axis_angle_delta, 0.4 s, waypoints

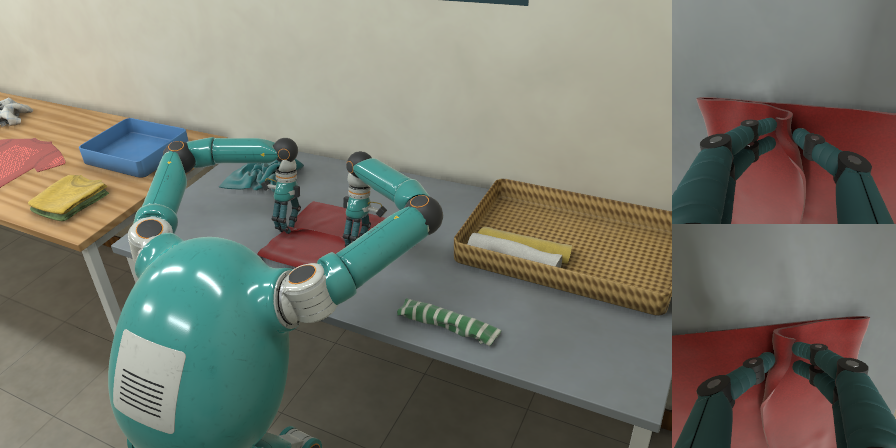R 500 -115 37, -19 1 -98, -98 -1 19, 18, tips 0 -19 146, 12 17 146, -12 17 147. L 498 121 37, -19 0 -98, 98 1 -19, 18, tips 0 18 146, 12 -16 146, -12 -16 147. Base. Camera -796 -928 1153, 68 46 -56, 50 -86 -10

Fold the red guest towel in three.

right position: 5.9 0.0 0.6; rotation: -0.01 -1.00 -0.02 16.1; gripper: 3.0; thumb: 0.0 -0.6 0.0; index: 0.0 0.6 0.0; middle: 0.0 0.6 0.0
left position: 5.9 0.1 0.6; rotation: 0.04 -1.00 0.00 15.7; gripper: 2.9; thumb: 0.0 0.6 0.0; index: 0.0 -0.7 0.0; middle: 0.0 -0.7 0.0
base: 0.0 0.0 0.0
